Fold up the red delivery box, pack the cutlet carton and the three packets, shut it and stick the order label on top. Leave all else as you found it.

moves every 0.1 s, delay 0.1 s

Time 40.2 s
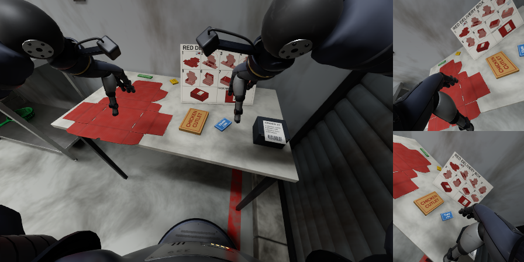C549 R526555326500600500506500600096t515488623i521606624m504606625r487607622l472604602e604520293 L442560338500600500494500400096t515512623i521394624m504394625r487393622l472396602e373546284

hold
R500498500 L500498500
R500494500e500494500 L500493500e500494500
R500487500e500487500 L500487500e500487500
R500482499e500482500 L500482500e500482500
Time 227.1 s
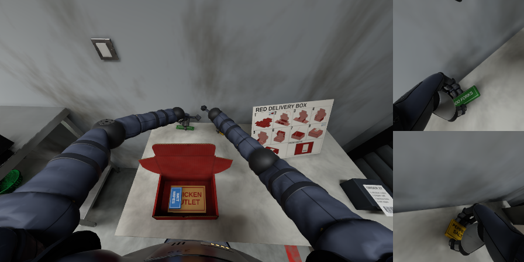C549 R540655393500600500574500567041t515518624i521573625m504573625r487573622l473569609e554597302 L483655399500600500487500401025t515474624i521434626m504433625r487436621l472438609e431578318

R501463500 L500462500
R501455500 L500456500t501494499i500505499m500503499l500497500
R499454498500499500500 L497455499t501496500m500502500r500501500
R497467492500496500500 L487466499t499507502i501496501m500499501
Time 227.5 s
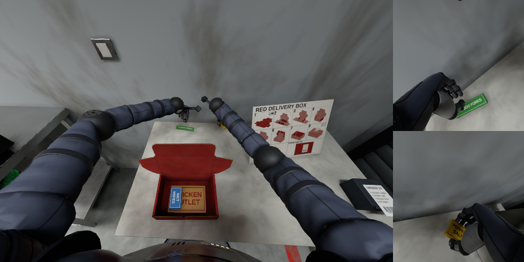C549 R540639393500600500574500567041t515518624i521573625m504573625r487573622l473569609e558595304 L483639399500600500487500401008t516463622i520442624m504437624r488437621l472437609e425570319

R497486493500496500500 L489485499500500500500t500502501i500498500m500501500e487489498
L496497500t499506502i500496501m500499501
Li500498501r500499500
R501500500 Lt500506501i500495501m500497500r500497500l500497500
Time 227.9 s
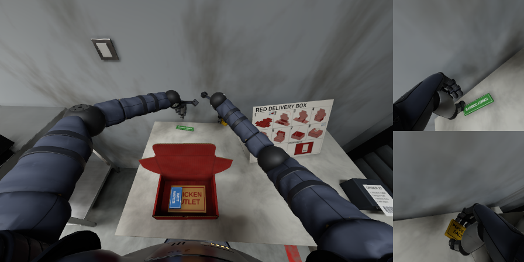C549 R539633391500600501571500570041t515518624i521573625m504573625r487573622l473569609e562595303 L480632399500600501487501401014t515467624i521439625m504437625r488437621l472435609e421565319

R506489497t499514498i500492499 L502504499500501500500t500512500i500488500m500489500r500489500l500489500
R512475492 L505511497500503500500t500516500i500484500m500485500r500488500l500487500
R507470485501495500500 L507515496500504500500r500488500l500489500
R495474477502488499500 L507516497499504500500r500492500l500493500
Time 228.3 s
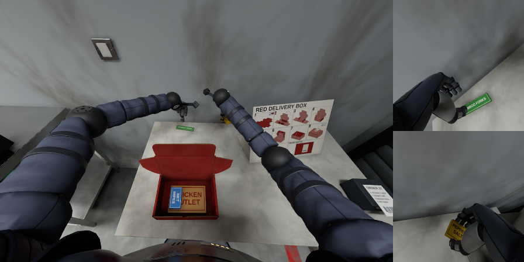C549 R542626389500600501571499571041t514518624i521573625m504573625r487574622l473569609e565595303 L481636398500600500484500401041t515481624i521425625m504425625r487426621l472424609e421566319

R488477472502485499500 L504516498m500498500r500496500
R485478471503484499500 L501517499500501500500
R485478472503484499500 L500518499
R486478472502484499500e516502494 L499519500
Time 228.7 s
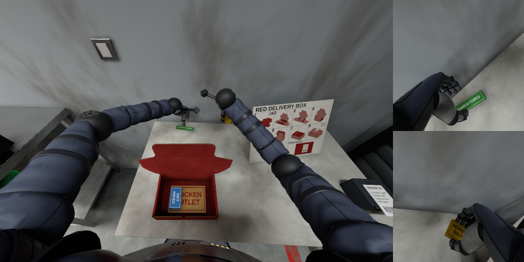C549 R537615377501600506553494585041t514518624i521573625m504573625r487574622l473569609e574599299 L483643398500600500481500402049t515485624i521421625m504421625r487421621l472419609e424570319

R492477474502484499500e519499494 L500521500
R499477475502484499500 L500522500
R509477477503484499500 L501520499
R518477478503484499500 L500516500t500498500i500502500m500502500r500501500l500502500
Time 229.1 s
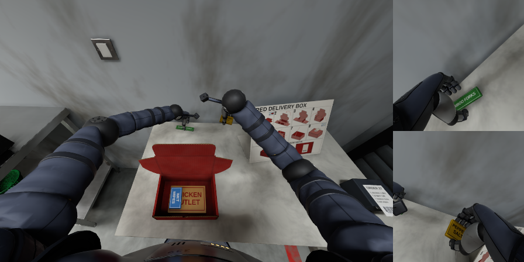C549 R535605365501599510530490595041t514518624i521573625m504573625r487574622l473569609e582600295 L482653398500600499481499402049t515485624i521421625m504421625r487421621l472419609e426576318

R523477479502484499500t501515498 L500511500t500489500i500510500m500510500r500510500l500510500
R524477479502484499500 L500506500t500488500i500512500m500512500r500512500l500512500
R523477479503484499500 L500503500t500489500i500512500m500512500r500512500l500512500
R522477479503484499500 Lt500495500i500505500m500505500r500505500l500505500
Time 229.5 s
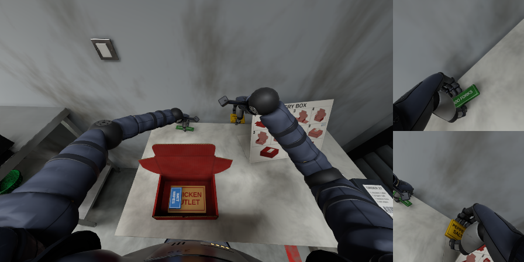C549 R544595356500599515506485599040t514518625i521573626m504573625r487574622l473569609e596598289 L482657398500600500481500402029t515475624i521431625m504431625r487431621l472429609e428579317

R516484486502489499500 Lt500501500i500501500m500500499r500505500l500505500
R507494494500495500500 Lt501495499i500502499m500501499
Lt501489497i500505498m500502499
Lt501486496i500506498m500503499
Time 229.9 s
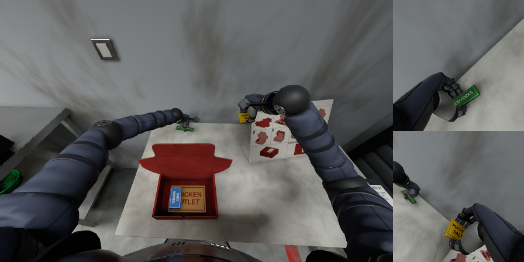C549 R550590351498598517492483598040t515518625i521573626m504573625r487574622l473569609e605596283 L482657398500600500481500402027t515475624i521433625m504433625r487436622l472435609e428579317

Lt501486497i500507499m500505499l500501500
Lt500487497l500502500
Li500508498r500502499
hold
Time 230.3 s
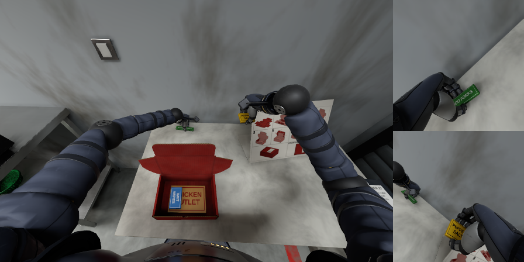C549 R550590351498599517492483598040t515518625i521573626m504573625r487574622l473569609e605596283 L482657398500600500481500402025t516473624i521433626m504434625r487436622l472437609e428579317

hold
hold
L500498499
L500496500
L500493500
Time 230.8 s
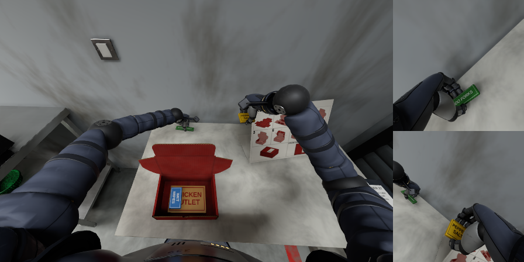C549 R550590351498599517492483598040t515518625i521573626m504573625r487574622l473569609e605596283 L482657398500600500481500402025t516474624i521434625m504434625r487436621l472437609e428579317

L500490500e496491502
L500484500
L501478500
L500473500
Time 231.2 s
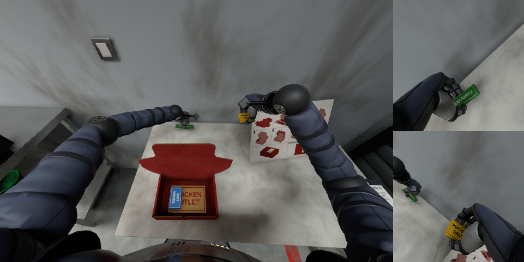C549 R550590351498599517492483598040t515518625i521573626m504573625r487574622l473569609e605595283 L482651398500600500481500402025t515474624i521434625m504434625r487437621l472437609e426575318

L500467500m501505498r500499501
L500462500
L496460500e488478501
L479463499501500500500r500501500e474478495
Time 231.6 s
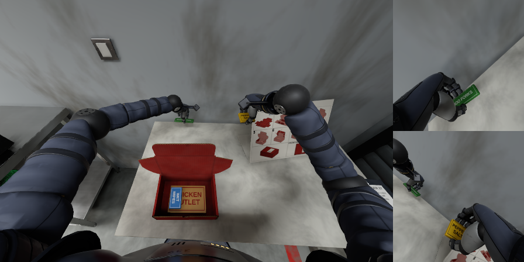C549 R550590351498599517492483598040t515518625i521573626m504573625r487574622l473569609e605595283 L482636398500600500481500402025t515474624i521434625m504434625r487436622l472437609e422569319

L459469497503500499500e460482489
L449472497503500499500e455484483
L450472494503500499500
L464469480503501499500
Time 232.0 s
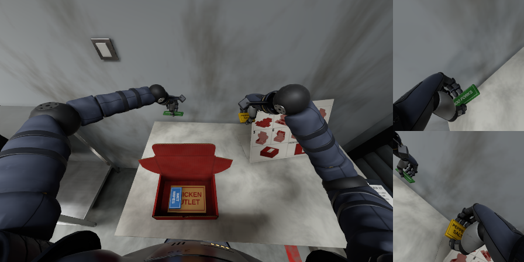C549 R550589351498599517492483598040t515518625i521573626m504573625r487574622l473569609e605595283 L465622397501600504481504402025t515474624i521434625m504434625r487437622l472437609e407560315

L477467465503501499500
L483466457503500500500
L484466455504500500500e463484468
L483467455504500499500
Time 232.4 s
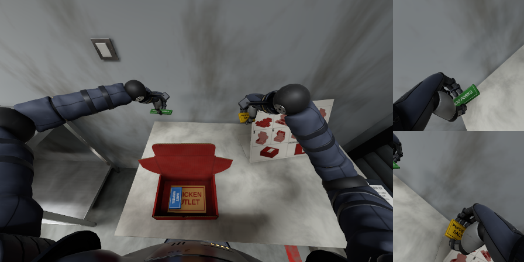C549 R550589351498599517492483598040t515518625i521573626m504573625r487574622l473569609e605595283 L454607382502599510481510402025t515474624i521434625m504434625r487437622l472437609e389554303

L483467455503501499500
Rt502515497i499492498 L484467456503501499500
L485469459503500499500r501502499
L491481474501500500500
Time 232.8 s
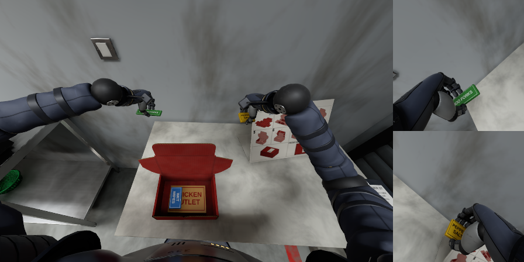C549 R550589351498599517492483598040t515518625i521573625m504573625r487574622l473569609e605595283 L447592363503599517480517403025t515474624i521434625m504434625r487437622l472437609e375549286

L498494491
Lr500499500
L501501502
hold
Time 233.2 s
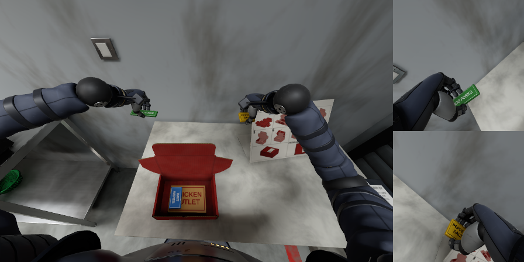C549 R550589351498599517492483598040t516518624i521574625m504573625r487573622l473569609e605595283 L445589358503598517480517404025t515474624i521434625m504434625r488437621l472437609e371548281

Rt500514498r501498500
L500499499
L500499500
L500499500
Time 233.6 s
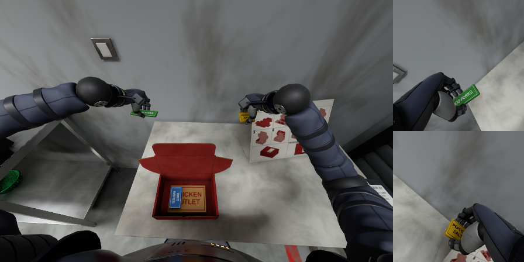C549 R550589351498599517492483598040t516518625i521573625m504573625r488573622l473569609e605595283 L445589359503599517480517404025t515474624i521434625m504434625r488437621l472437609e371548281

hold
Rt499515497
hold
B497500500
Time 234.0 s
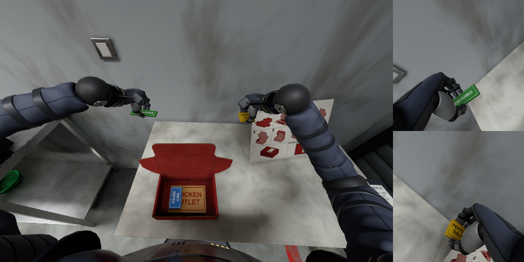C549 R550589351498599517492483598040t515518624i521573625m504573625r488573622l473569609e605595283 L445589358503599517480517404025t515474624i521434625m504434625r488437621l472437609e371548281

B489500501
B476500503
B464500505
B454500507
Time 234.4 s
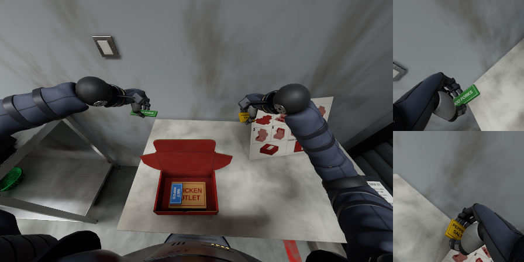C549 R550590351498599516492484598040t515518624i521573625m504573625r488573622l473569609e605595283 L445590358503599516480516403025t515474624i521434625m504434625r488437621l472437609e371548281

B446499508
B440499509
B438499508
B437500507
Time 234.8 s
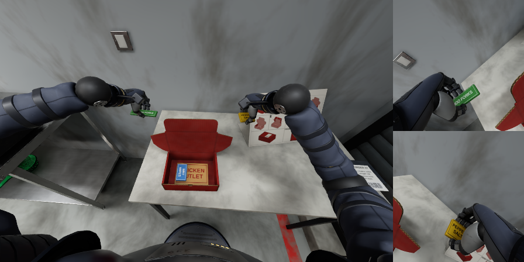C549 R550589351498599517492483598040t515518624i521573625m504573625r488573622l473569609e606595286 L445589358503599517480517404025t515474624i521434625m504434625r488437621l472437609e372548284

B439500507
B444500507
B452500507
B461500506
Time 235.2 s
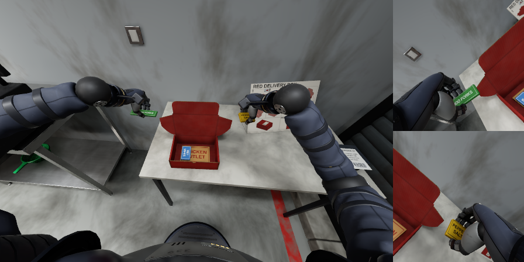C549 R550589352498598517492483598040t515518624i521573625m504573625r488573622l473569609e605595287 L445589359503598517480517404025t515474624i521434625m504434625r488437621l472437609e371548285

B471500504
B483500502
hold
hold
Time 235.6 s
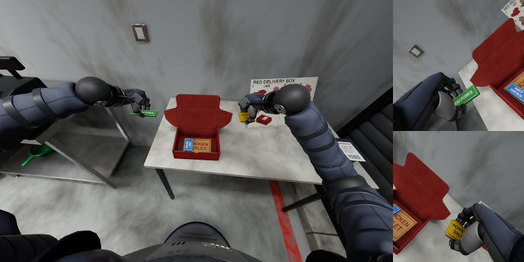C549 R550589352498598518492482598040t515518624i521573625m504573625r488573622l473569609e605595284 L445589359503598517480518404025t515474624i521434625m504434625r488437621l472437609e371548282

hold
hold
hold
L518512497499513501500
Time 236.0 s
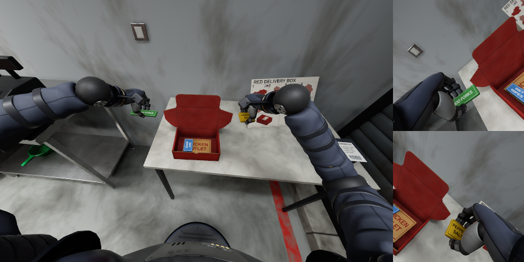C549 R550589351498599517492483598040t515518624i521573625m504573625r488573622l473569609e605595283 L445589358503599517480517404025t515474624i521434625m504434625r488437621l472437609e371548280

L536527498498526503500
L543533499498531504500
L543532499497531503500
L542531498497531503500
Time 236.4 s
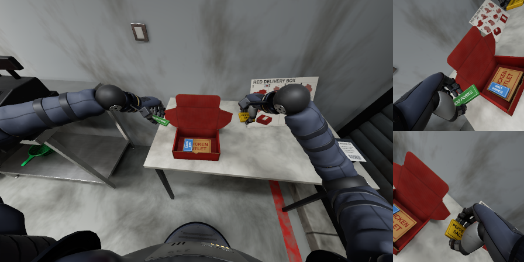C549 R550589351498599517492483598040t515518624i521573625m504573625r488573622l473569609e605595283 L460600357504599512445512417025t515474624i521434625m504434625r488437621l472437609e375551287

L542531497498531503500t502487497m500506498r500499501e525506530
L542531497498531502500e528507530
L543531498498531502500
L543532498498531503500r500502499
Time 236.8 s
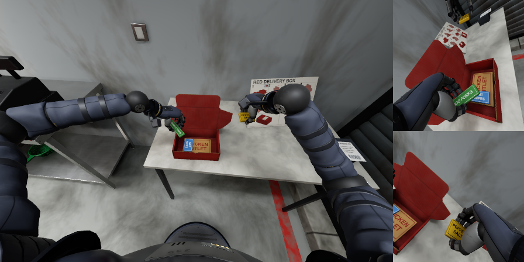C549 R550589351499599517492483598040t515518624i521573625m504573625r488573622l473569609e605595283 L479614356504600506413507451024t516474624i521434625m504434625r488436622l472437609e386554300

L542532498498531504500
L542531497498531503500
L540528497498529502500
Rt499514497r499497499 L525517498499518501500t500487497r500499500
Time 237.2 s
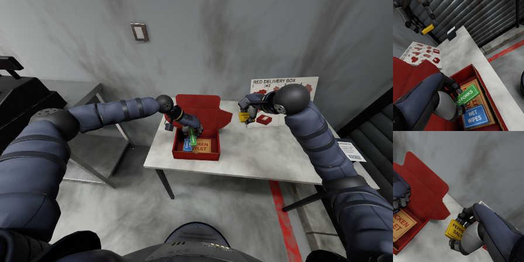C549 R550589351499599517492483598040t515518624i521573625m504573625r488573622l473569609e605595283 L497628355501600500400501495024t516474624i521434625m504435625r488437621l472437609e405564313

L508505499
L499500499501501500500
hold
hold
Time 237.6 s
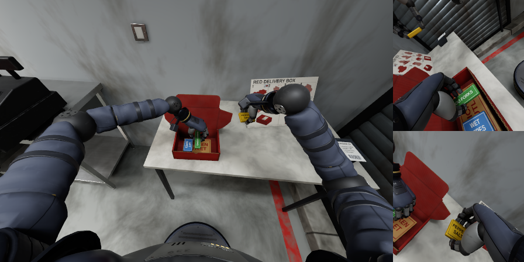C549 R550589351498599517492483598040t514518624i520573625m504573625r487573622l473569609e605595283 L501631355500600500400500506024t516474624i521434625m504434625r488437621l472437609e413568316

hold
hold
L500500501
hold
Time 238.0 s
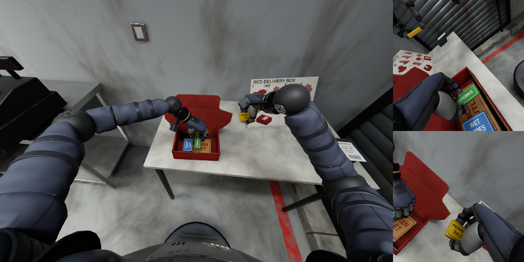C549 R550589351498599517492483598040t514518624i520573625m504573625r487573622l473569609e605595283 L501631354500600500400500506024t516474624i521434625m504434625r488437621l472437609e413568316

hold
hold
L501515506e506505501
L501530510
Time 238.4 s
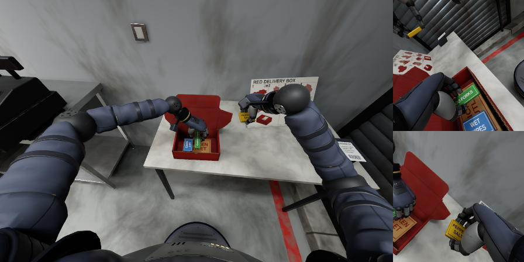C549 R550589351498599517492483598040t514518624i520573625m504573625r487573622l473569609e605595283 L501632355500600500400500506024t516474624i521434625m504434625r488437621l472437609e413568316

L501536507
L501534503t499487497i499506499
L500526500
L500516499
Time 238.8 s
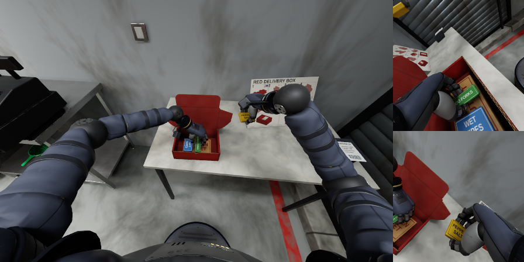C549 R550589351498599517492483598040t514518624i520573625m504573625r487573622l473569609e605595283 L502647358500600500400500506024t516474624i521434625m504434625r488436621l472437609e418576315

L500508500
L500504500
hold
hold
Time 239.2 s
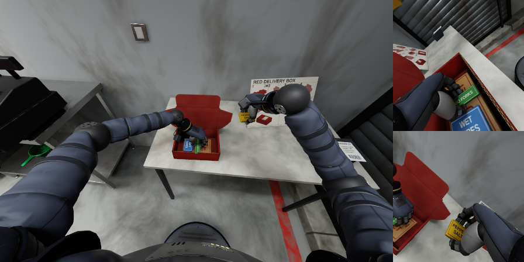C549 R550589351498599517492483598040t514518624i520573625m504573625r487573622l473569609e605595283 L502650358500600500400500506024t515474624i521434625m504434625r488436621l472437609e419579315

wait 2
Lt500490497i500505499m500504498
Lt500497499i500502499m500501499
Lt500501500i500499500m500499500r500499500l500499500
Lt500502500i500498500m500498500r500498500l500497500
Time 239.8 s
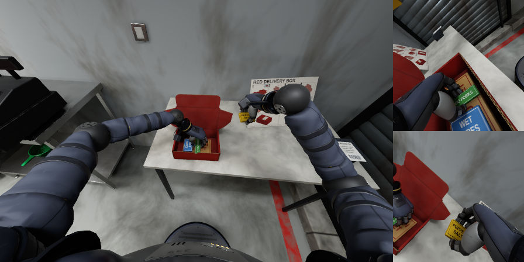C549 R550589351498599517492483598040t514518624i520573625m504573625r487573622l473569609e605595283 L502650358500600500400500506025t515474624i521434625m504434625r488436621l472437609e419579315

Lt500503500i500496500m500497500r500496500l500496500
Lt500504500i500496500m500496500r500495500l500495500
Lt500504500i500495500m500495500r500493500l500490500
Li500497500l500491500
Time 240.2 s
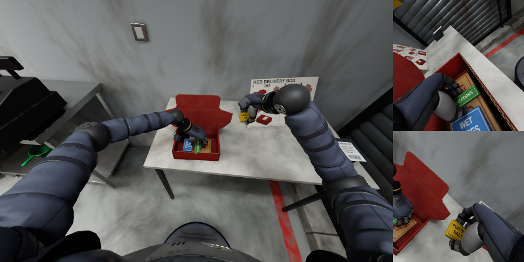C549 R550589351498599517492483598040t514518624i520573625m504573625r487573622l473569609e605595283 L502650358500600500400500506032t515478624i521430625m504431625r488433621l472433609e419579315

Lt500501500r500496501
hold
hold
hold
L500497500
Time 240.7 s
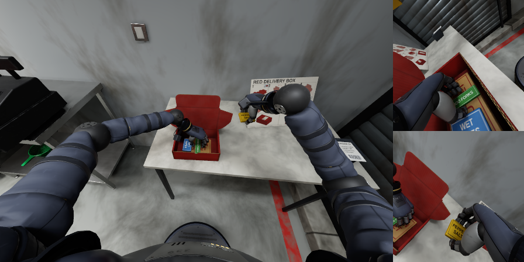C549 R550589351498599517492483598040t514518624i520573625m504573625r487573622l473569609e605595283 L502650358500600500400500506038t515480624i521427625m504427625r488426622l473424609e419579315

L500487500
L500476500e494484503
L499465500e492478504
R497503500 L499460499e492477504
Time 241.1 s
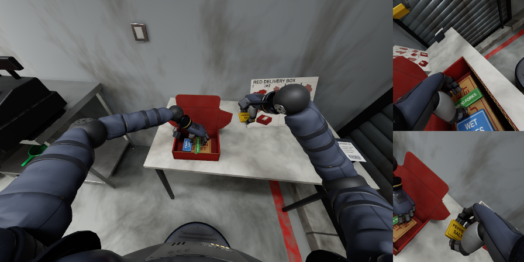C549 R550589351498599517492483598040t514518624i520573625m504573625r487573622l473569609e605595283 L502643358500600500400500506038t515480624i521427625m504427625r488426622l473424609e418575316

R482520501498502500500 L500469494
R466538503495504500500 L495482489500499500500t500498500i500501500r500501500l500501500
R457546504494504499500 L474491492500496499500t500494500i500503500m500501500
R456547504495504499500 L451496496500492498500t500499500i500501500m500499500
